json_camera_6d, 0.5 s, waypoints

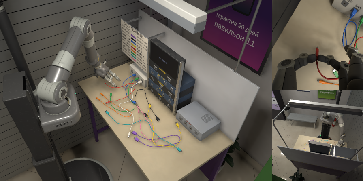R -231 -90 1960, 28 51 82, 84 29 -46, 3, tips 0 -16 158, 30 94 176, 0 10 161, -30 95 176. Camera 1338, 0 -73 -69
{"arm": {"position": [-0.231, -0.090, 1.960], "rotation": [0.470, -0.812, 0.346, 0.839, 0.288, -0.462], "gripper": 0.003, "thumb": [0.000, -0.016, 0.158], "index": [0.030, 0.094, 0.176], "middle": [0.000, 0.010, 0.161], "ring": [-0.030, 0.095, 0.176]}}

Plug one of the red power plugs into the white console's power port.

{"arm": {"position": [-0.126, -0.132, 2.011], "rotation": [0.547, -0.821, -0.164, 0.527, 0.490, -0.694], "gripper": 0.000, "thumb": [0.000, -0.007, 0.153], "index": [0.030, 0.094, 0.176], "middle": [0.000, -0.004, 0.152], "ring": [-0.030, 0.095, 0.176]}}
